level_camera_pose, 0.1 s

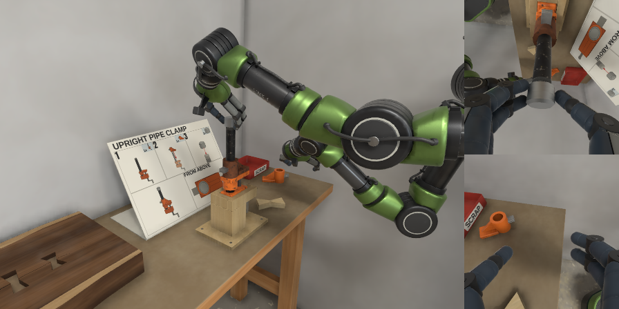R 249 383 992, 35 63 69, 91 -7 -40, 74, tips 0 -46 145, 12 45 147, -12 45 147. L -4 185 802, 38 79 49, -79 0 61, 32, tips 0 25 146, 12 -24 147, -12 -24 146. Base. Camera 528, 0 33 94, 100 -1 0
R562596498535563569591493460074t500500500i500500500m500500500 L499546450538579549421500561032t500500500i500500500m500500500 B500500500

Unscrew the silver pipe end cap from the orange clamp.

Ri500499500m500499500 L499546450538579549421500561014t500488496i500510497m500509498
